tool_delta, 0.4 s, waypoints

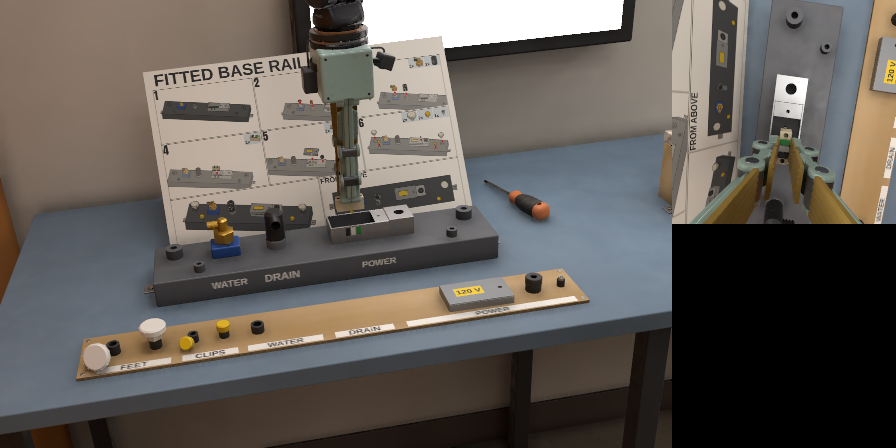R -15 542 1224, 0 100 -1, 17 -1 -99, 15. Base. Camera 677, -3 45 89, 100 6 0

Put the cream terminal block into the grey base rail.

R500500506501500500494 B499500500
